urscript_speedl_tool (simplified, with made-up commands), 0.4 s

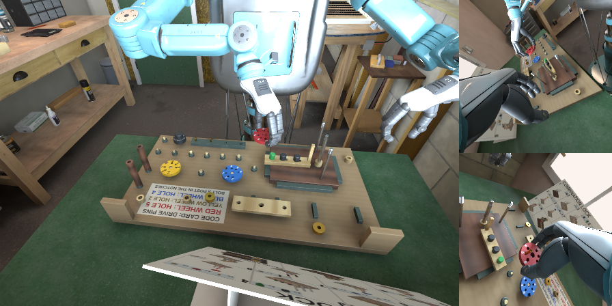R 80 350 463, 0 100 -2, 36 -2 -93, 53, tips 15 13 125, 24 80 125, 6 80 125. L 379 323 417, 0 100 0, 100 0 6, 42, tips 15 -18 125, 24 -75 126, 6 -75 125. Base. Camera 1306, -2 66 75, 100 3 0

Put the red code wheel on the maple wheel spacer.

right: speedl(in_tool([0.171, 0.064, -0.031, -0.01, 0.02, -0.71]), a=5)
right: rq_move(154)
right: set_thumb([0.000, 0.001, 0.000])
right: set_index([0.000, 0.000, 0.000])
right: set_middle([0.000, 0.000, 0.000])
left: speedl(in_tool([0.000, 0.000, 0.000, 0.00, 0.00, 0.00]), a=5)
left: rq_move(143)
left: set_thumb([0.000, 0.000, 0.000])
left: set_index([0.000, 0.000, 0.000])
left: set_middle([0.000, 0.000, 0.000])
set_base([0.000, 0.000, 0.000])
